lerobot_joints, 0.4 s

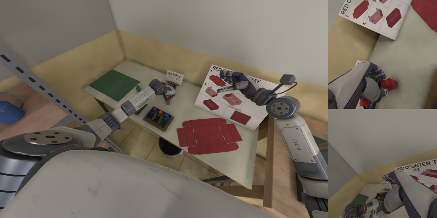R joints 31 40 -27 111 -105 38 -123, 572 -81 345, 3 96 -29, 100 -1 8, 96, tips 15 -12 123, 21 106 124, 4 106 125, -13 107 122, -28 104 102. L joints 31 25 -34 85 30 -59 -15, 638 185 55, 18 21 -96, -78 63 0, 25, tips 15 -27 124, 23 -67 125, 6 -67 125, -10 -40 65, -22 -39 59. Torso joints 771. Base. Camera 118 26 673, 54 20 -81, 35 -94 0
{"right_j1.pos": 30.8, "right_j2.pos": 40.4, "right_j3.pos": -26.9, "right_j4.pos": 111.0, "right_j5.pos": -105.3, "right_j6.pos": 37.6, "right_j7.pos": -123.3, "right_grip.pos": 100, "right_thumb_x.pos": 14.9, "right_thumb_y.pos": -12.0, "right_thumb_z.pos": 123.1, "right_index_x.pos": 21.1, "right_index_y.pos": 105.6, "right_index_z.pos": 124.2, "right_middle_x.pos": 3.9, "right_middle_y.pos": 106.3, "right_middle_z.pos": 125.3, "right_ring_x.pos": -12.6, "right_ring_y.pos": 106.7, "right_ring_z.pos": 121.6, "right_little_x.pos": -28.1, "right_little_y.pos": 104.4, "right_little_z.pos": 102.2, "left_j1.pos": 31.0, "left_j2.pos": 25.4, "left_j3.pos": -34.0, "left_j4.pos": 85.1, "left_j5.pos": 30.0, "left_j6.pos": -59.4, "left_j7.pos": -15.0, "left_grip.pos": 26, "left_thumb_x.pos": 14.7, "left_thumb_y.pos": -26.6, "left_thumb_z.pos": 123.9, "left_index_x.pos": 23.4, "left_index_y.pos": -66.9, "left_index_z.pos": 125.0, "left_middle_x.pos": 6.3, "left_middle_y.pos": -66.8, "left_middle_z.pos": 125.2, "left_ring_x.pos": -9.6, "left_ring_y.pos": -40.4, "left_ring_z.pos": 65.5, "left_little_x.pos": -21.7, "left_little_y.pos": -38.6, "left_little_z.pos": 59.5, "t1.pos": 771.5, "forward.pos": 0.0, "left.pos": 0.0, "turn_left.pos": 0.0}

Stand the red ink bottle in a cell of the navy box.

{"right_j1.pos": 30.8, "right_j2.pos": 40.4, "right_j3.pos": -26.9, "right_j4.pos": 111.0, "right_j5.pos": -105.2, "right_j6.pos": 37.6, "right_j7.pos": -123.3, "right_grip.pos": 100, "right_thumb_x.pos": 14.9, "right_thumb_y.pos": -12.0, "right_thumb_z.pos": 123.1, "right_index_x.pos": 21.1, "right_index_y.pos": 105.6, "right_index_z.pos": 124.3, "right_middle_x.pos": 3.9, "right_middle_y.pos": 106.3, "right_middle_z.pos": 125.3, "right_ring_x.pos": -12.6, "right_ring_y.pos": 106.7, "right_ring_z.pos": 121.6, "right_little_x.pos": -28.1, "right_little_y.pos": 104.3, "right_little_z.pos": 102.2, "left_j1.pos": 30.9, "left_j2.pos": 25.4, "left_j3.pos": -34.0, "left_j4.pos": 85.0, "left_j5.pos": 29.9, "left_j6.pos": -59.2, "left_j7.pos": -15.0, "left_grip.pos": 18, "left_thumb_x.pos": 14.7, "left_thumb_y.pos": -30.5, "left_thumb_z.pos": 123.9, "left_index_x.pos": 23.4, "left_index_y.pos": -62.9, "left_index_z.pos": 125.0, "left_middle_x.pos": 6.3, "left_middle_y.pos": -61.8, "left_middle_z.pos": 125.2, "left_ring_x.pos": -9.6, "left_ring_y.pos": -40.5, "left_ring_z.pos": 65.1, "left_little_x.pos": -21.4, "left_little_y.pos": -38.6, "left_little_z.pos": 59.5, "t1.pos": 771.5, "forward.pos": 0.0, "left.pos": 0.2, "turn_left.pos": 0.0}
